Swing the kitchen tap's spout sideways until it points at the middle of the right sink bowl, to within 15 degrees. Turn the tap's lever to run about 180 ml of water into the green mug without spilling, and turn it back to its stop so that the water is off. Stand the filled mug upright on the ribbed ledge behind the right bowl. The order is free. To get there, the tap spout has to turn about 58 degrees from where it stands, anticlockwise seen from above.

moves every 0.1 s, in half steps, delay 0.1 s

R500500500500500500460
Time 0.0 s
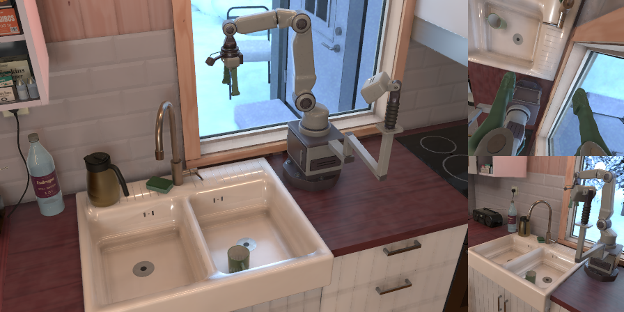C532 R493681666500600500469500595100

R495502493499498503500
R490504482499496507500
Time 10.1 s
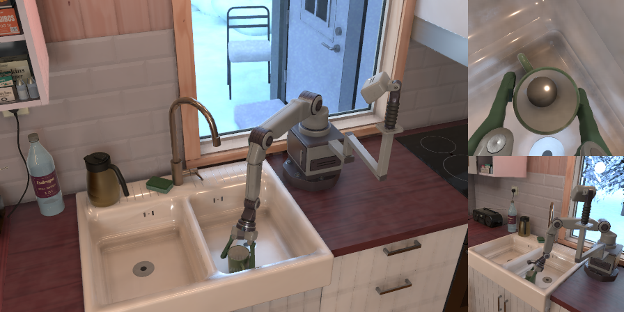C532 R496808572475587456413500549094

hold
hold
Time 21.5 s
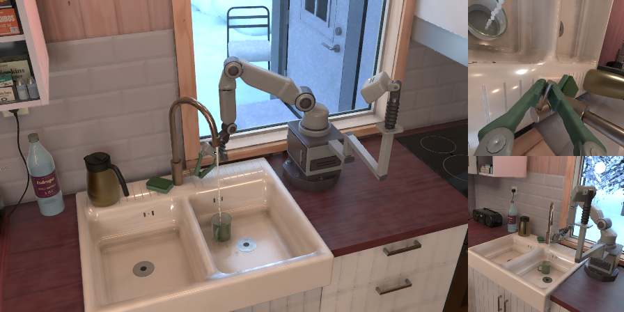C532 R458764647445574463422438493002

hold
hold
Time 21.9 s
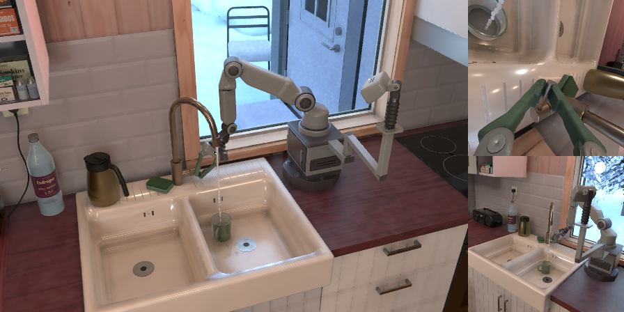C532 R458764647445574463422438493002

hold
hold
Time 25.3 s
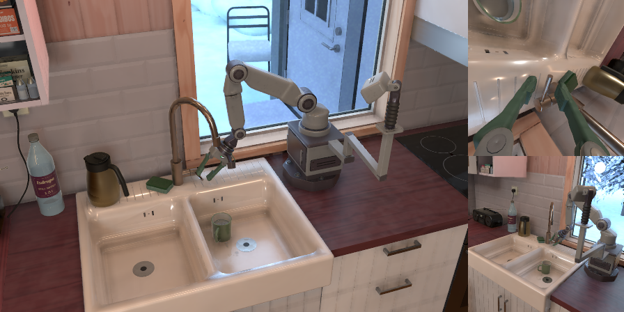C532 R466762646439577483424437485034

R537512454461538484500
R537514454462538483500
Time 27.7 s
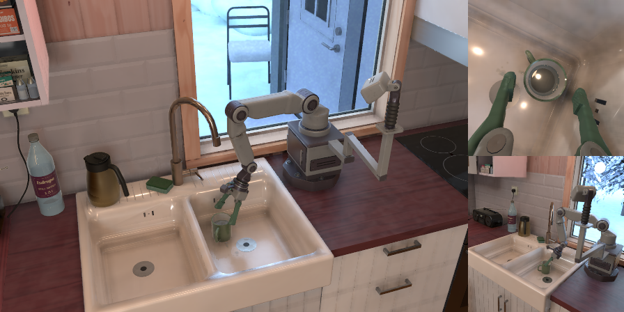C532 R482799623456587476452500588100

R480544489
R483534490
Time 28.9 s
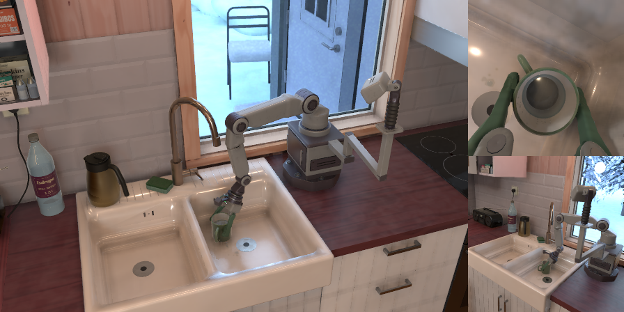C532 R478808621456587476452500587090

R503488501
R503472503
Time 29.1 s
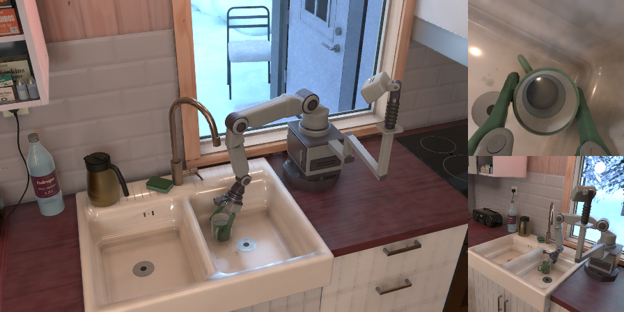C532 R478808621456587476452500588090

R505448502
R510424502
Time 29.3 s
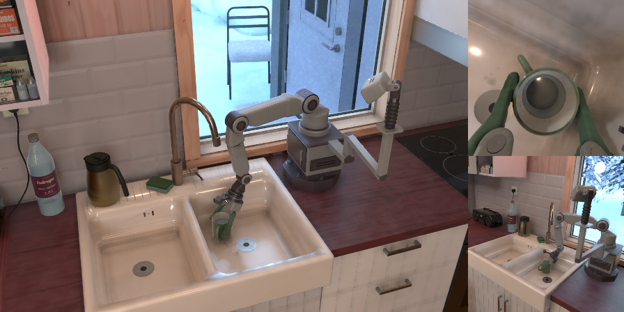C532 R478805621456587476452500588090

R514408503498498501500
R518404506
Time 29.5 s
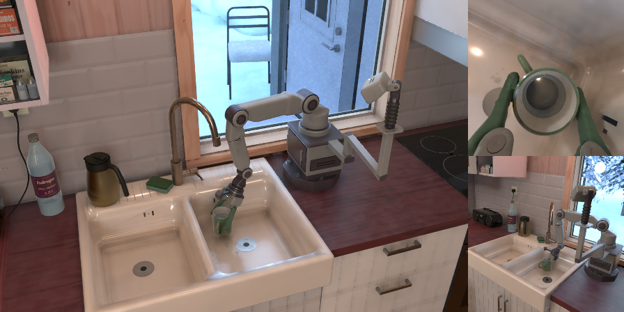C532 R480796622456587476451500587090

R520404507
R520402507500498500500
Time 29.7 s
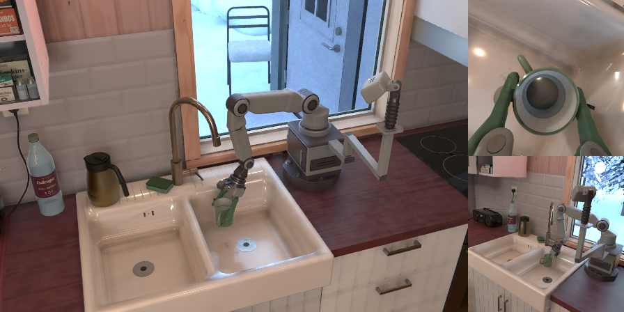C532 R482785622456586475451500587090

R518404507
R514406513500502500500
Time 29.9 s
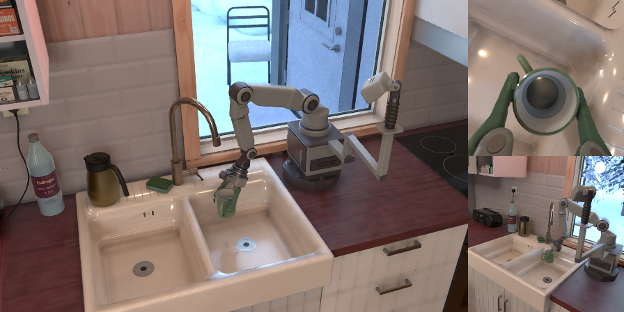C532 R484775623457587475450500587090

R509414531500508500500
R499424553500514500500
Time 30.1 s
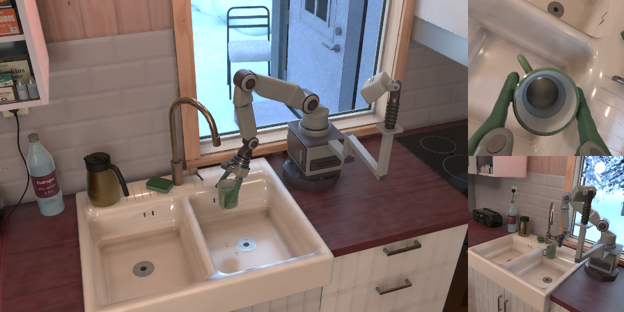C532 R486765625456587476451500587090

R487450575500520500500
R477474588500526500500
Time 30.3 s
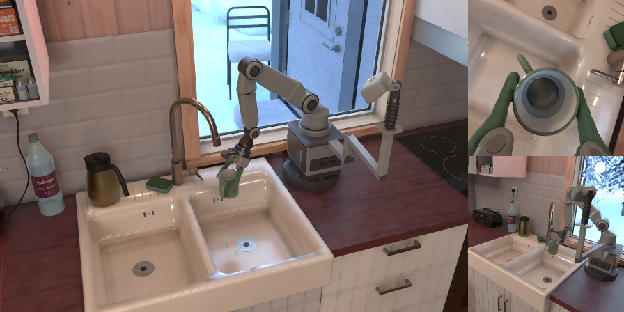C532 R485758632455587478456500590090

R473490594500530500500
R471496595500530500500
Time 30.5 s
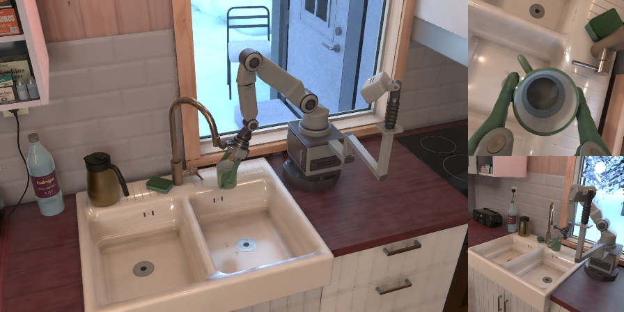C532 R483756641453587483466500594090

R469498596501530502500
R469502591503530501500
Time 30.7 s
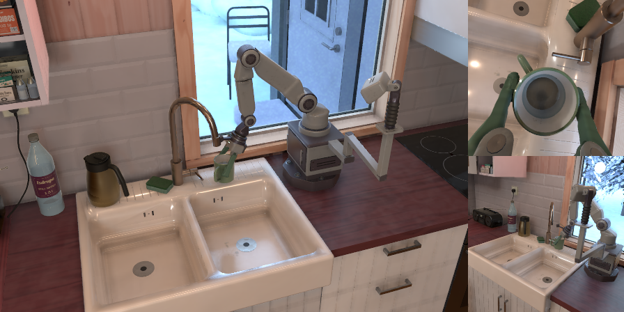C532 R480756652452587488476501597090

R475514574502524499500
R483524553500516500500
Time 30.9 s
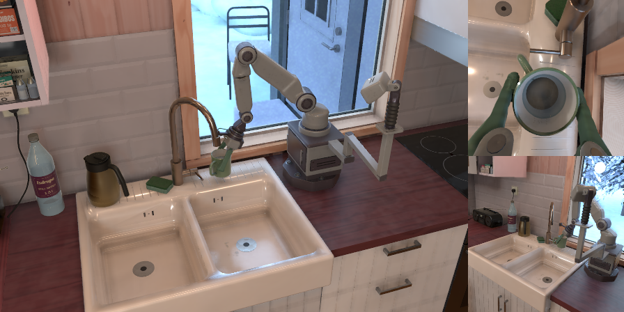C532 R476756661451587493487500599090

R491528530500510500500
R496526510
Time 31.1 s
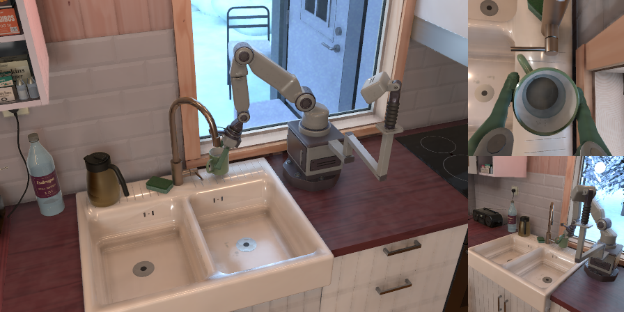C532 R475760666450587496491500600090

R499514503
R500504500
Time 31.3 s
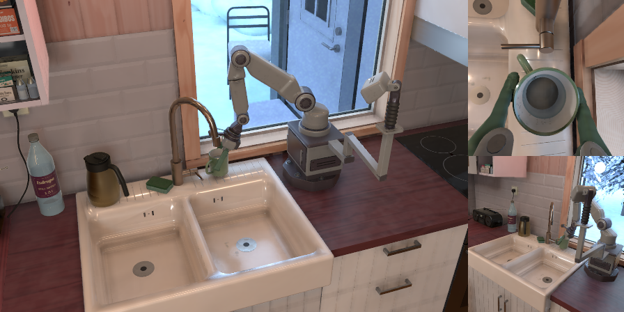C532 R475762667450587496493500600090

hold
hold
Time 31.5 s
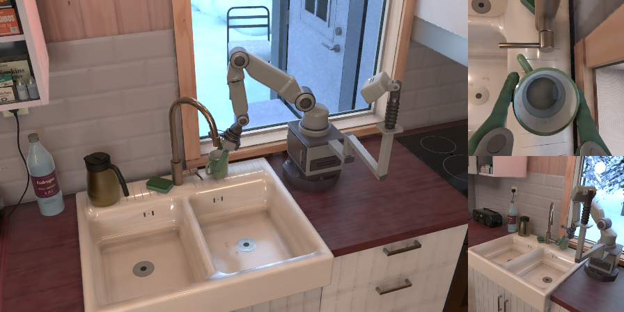C532 R475763667450587496493500600090

R502502499
R500506500
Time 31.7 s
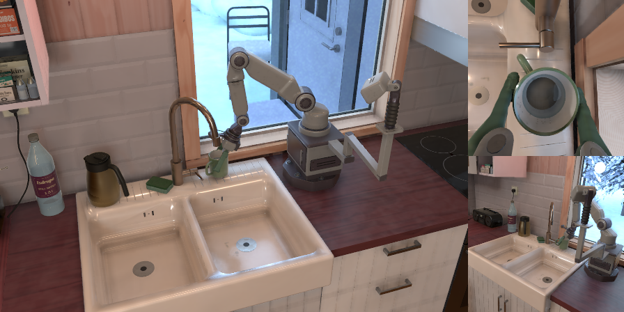C532 R475763667450587496493500600090

R500510500
R500512500
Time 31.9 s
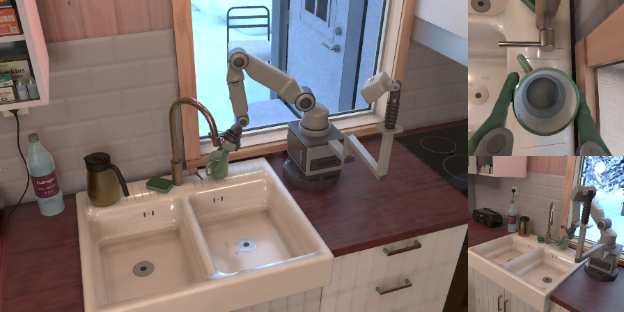C532 R475764667450587496493500600090

R500510500
R500508500
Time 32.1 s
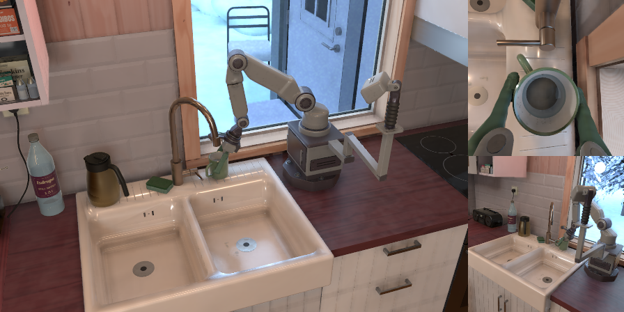C532 R475766667450587496493500600090

hold
hold
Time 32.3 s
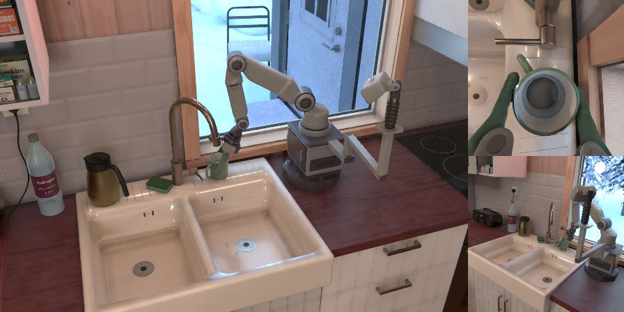C532 R474766667450587496493500600090

hold
R500500500
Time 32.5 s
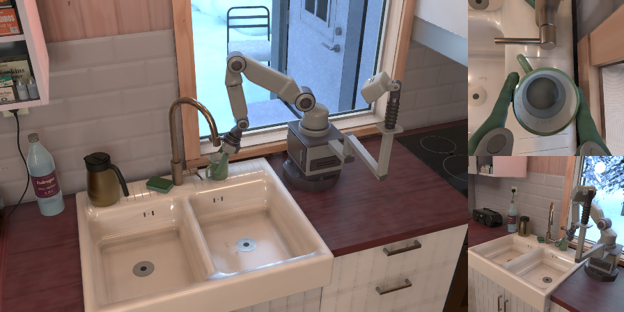C532 R475766667450587496493500600090

R500504500500500500510
hold
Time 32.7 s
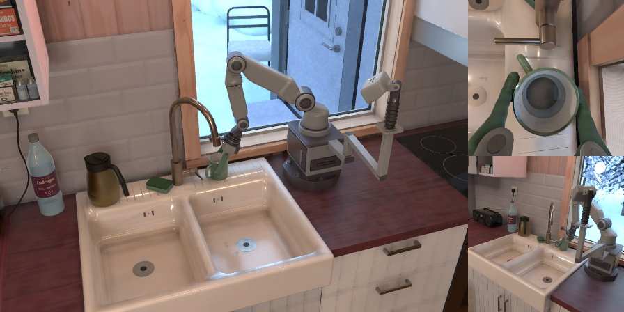C532 R475766667450587496493500600091

hold
hold
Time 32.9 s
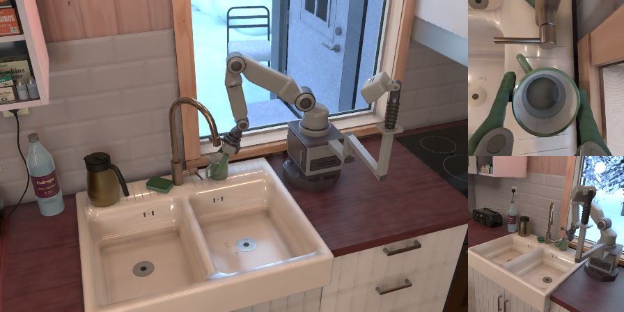C532 R474767667450587496493500600100

hold
R500492500
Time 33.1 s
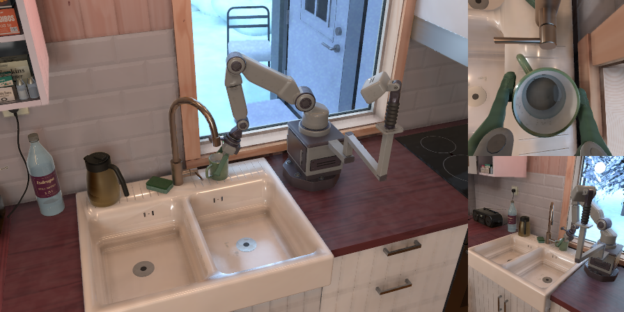C532 R474767667450587496493500600100

R500480500
R502462499
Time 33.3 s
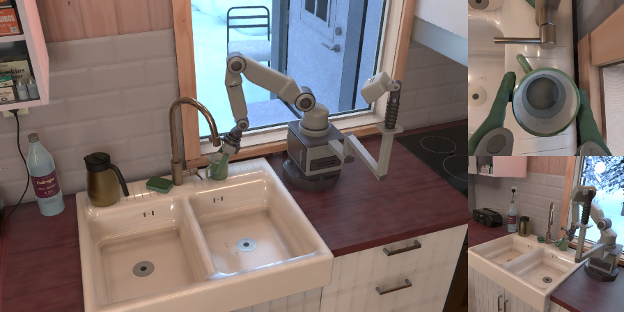C532 R474766667450587496493500600100

R501444497
R499430494499498503500
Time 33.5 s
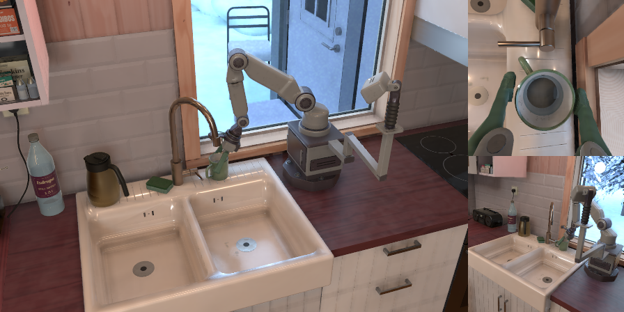C532 R475761667450587496493500600100

R500422489500496504500
R501420482501494506500
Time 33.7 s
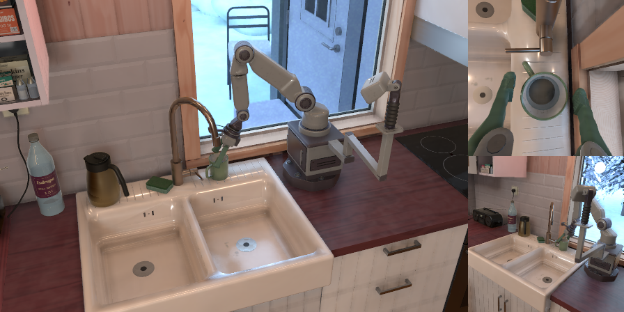C532 R475753666449586496492500600100

R500422478499494509500
R499440483499496507500
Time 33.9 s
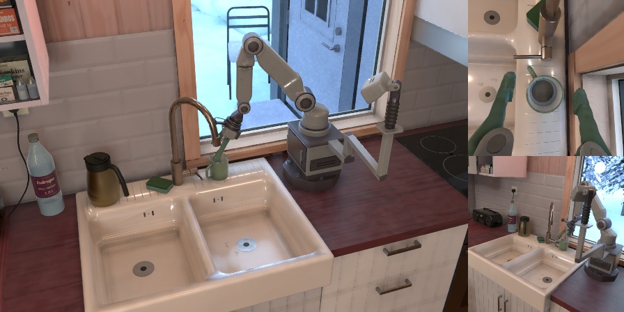C532 R475744664447585495489500599100

R499456487498496505500
R499474492
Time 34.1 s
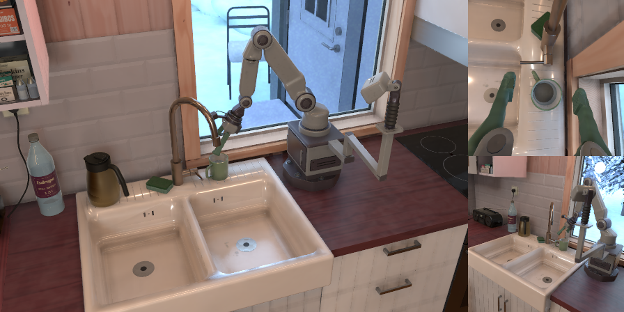C532 R475738662445583494488500599100

hold
R500498500
